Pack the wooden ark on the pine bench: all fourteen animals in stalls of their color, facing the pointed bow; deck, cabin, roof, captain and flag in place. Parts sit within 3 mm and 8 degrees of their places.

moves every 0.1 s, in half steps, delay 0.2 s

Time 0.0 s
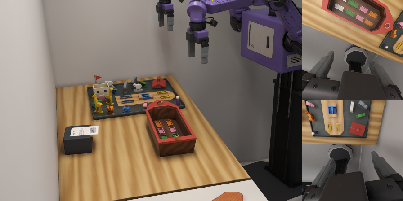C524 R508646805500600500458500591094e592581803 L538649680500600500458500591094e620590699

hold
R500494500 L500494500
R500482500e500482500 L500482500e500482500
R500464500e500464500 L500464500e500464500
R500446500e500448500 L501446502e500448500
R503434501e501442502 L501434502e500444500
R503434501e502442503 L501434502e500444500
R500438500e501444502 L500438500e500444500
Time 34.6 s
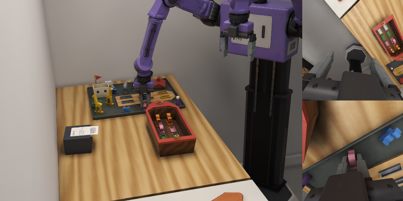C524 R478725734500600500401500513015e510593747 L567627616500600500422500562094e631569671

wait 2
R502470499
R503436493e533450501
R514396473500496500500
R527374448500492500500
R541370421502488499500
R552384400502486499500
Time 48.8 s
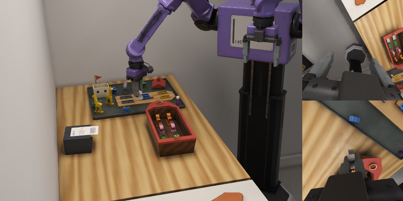C524 R474697701499600501562500579015e533582710 L585627601500600500413500549094e639569664

R574502333499552498500e521522478
R572502334497552499500e507524481
R570502335497554499500e497532480
R570506335498554501500e495548473
R568512339498552501500e503568463
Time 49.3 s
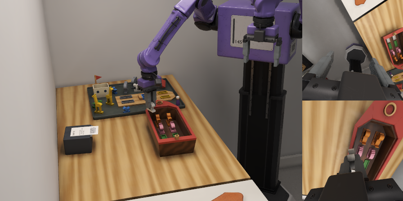C524 R490697667500600501586499551015e540588704 L585627601500600500413500549094e639569664

R560534360498544501500
R548552391497536499500
R530548435497522499500
R515530467
R504510491
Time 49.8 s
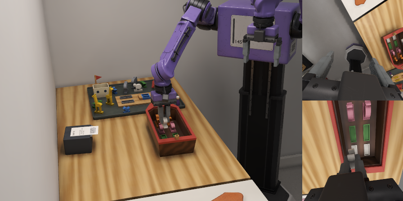C524 R502703638500600501598500521015e540604697 L585627600500600500413500549094e639569664

hold
hold
hold
R498522501500502500500
R498546504
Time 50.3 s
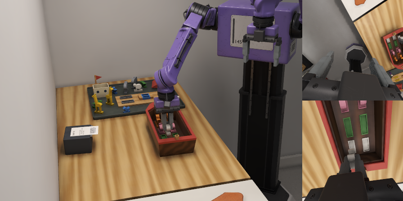C524 R504705636500600500598500519015e540605696 L585627601500600500413500549094e639569664

R497566507
R498568504
R498560501
R500548500
R500534500
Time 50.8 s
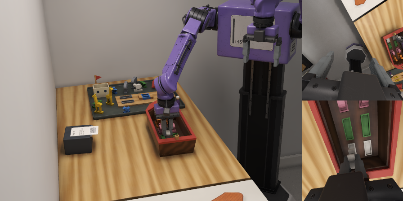C524 R503715636500600500598500518015e538613695 L585627601500600500413500549094e639569664

R501524502
R500516500
R500516500
hold
R500506500
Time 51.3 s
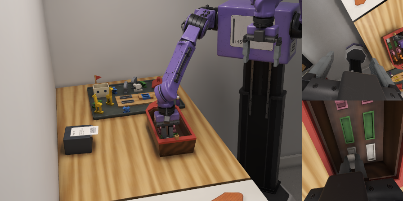C524 R503722636500600500598500518015e538617695 L585627601500600500413500549094e639569664

hold
hold
R500500500500500500512
hold
hold
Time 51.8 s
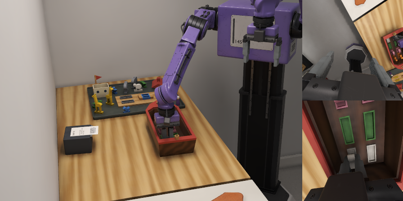C524 R503723636500600500598500518019e537618695 L585627601500600500413500549094e639569664

hold
R500484500
R500454500
R495418508500502500500
R486388523500506500500
R464388552500512500500
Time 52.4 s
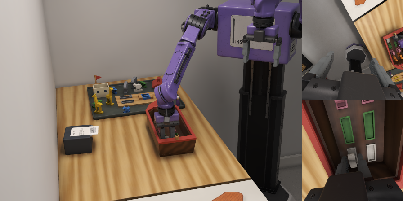C524 R503721636500600500598500518027e538616695 L585627601500600500413500549094e639569664

R437412588500520500500
R413446619502528499500
R399472634502532499500
R395484639502534499500
R396488641502534499500
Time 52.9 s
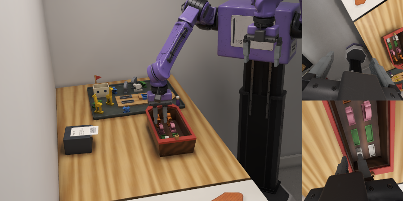C524 R495702648500600499600500509027e537597700 L585627601500600500413500549094e639569664

R398490640502534499500
R399490641502534499500
R397490642503534501500
R396490641501534502500
R396492641501534502500
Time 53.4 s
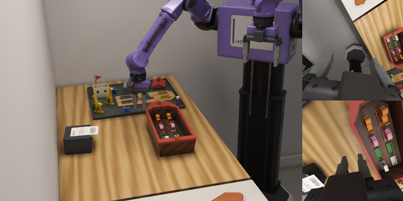C524 R471699679501600500598499482027e523587712 L585627601500600500413500549094e639569664

R398490640500534500500
R398490640500532500500
R398490640500532500500
R398492640501532502500
R396490641501534502500
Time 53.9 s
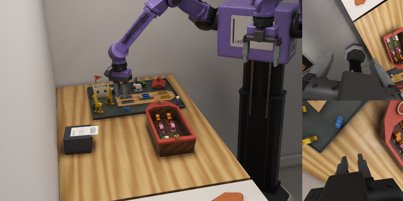C524 R449696707500600499591499460027e509587724 L585627601500600500413500549094e639569664

R398494640503534501500
R397498638501534502500
R407530625501530502500
R426578601501524502500
R445616576500518500500
